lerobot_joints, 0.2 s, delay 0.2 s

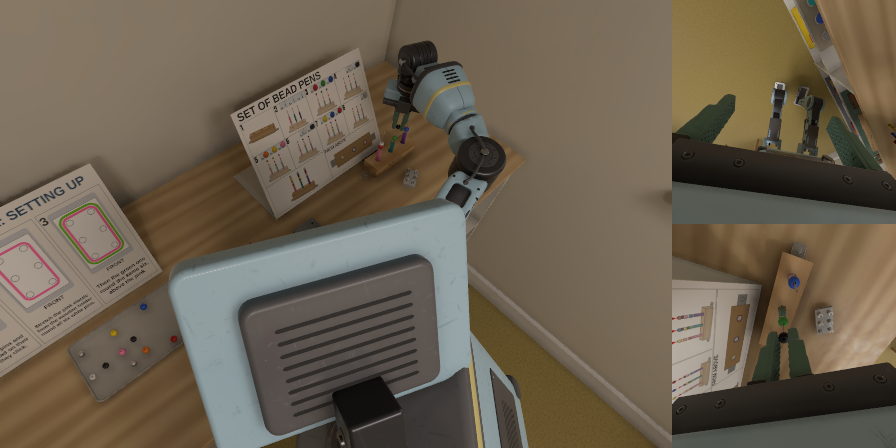R joints 109 128 -75 65 -83 97 -139, 21 -813 930, 0 0 -100, -97 23 0, 11. L joints 152 38 -78 124 126 -100 92, 340 136 1044, 0 0 -100, 0 -100 0, 110. Torso joints 308. Base. Camera 217 66 1741, -4 -55 -83, -100 -5 8
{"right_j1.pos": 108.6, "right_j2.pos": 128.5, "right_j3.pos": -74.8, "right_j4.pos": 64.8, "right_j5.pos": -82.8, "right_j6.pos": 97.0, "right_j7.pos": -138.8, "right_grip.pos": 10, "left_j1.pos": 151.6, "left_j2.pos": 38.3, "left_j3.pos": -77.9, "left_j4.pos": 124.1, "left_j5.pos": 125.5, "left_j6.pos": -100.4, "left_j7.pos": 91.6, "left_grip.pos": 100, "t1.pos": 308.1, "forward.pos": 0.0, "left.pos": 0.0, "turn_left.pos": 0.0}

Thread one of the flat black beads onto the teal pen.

{"right_j1.pos": 111.2, "right_j2.pos": 128.3, "right_j3.pos": -80.2, "right_j4.pos": 65.8, "right_j5.pos": -82.9, "right_j6.pos": 93.2, "right_j7.pos": -138.4, "right_grip.pos": 0, "left_j1.pos": 151.6, "left_j2.pos": 38.3, "left_j3.pos": -77.9, "left_j4.pos": 124.1, "left_j5.pos": 125.5, "left_j6.pos": -100.4, "left_j7.pos": 91.6, "left_grip.pos": 100, "t1.pos": 308.1, "forward.pos": 0.0, "left.pos": 0.0, "turn_left.pos": 0.0}
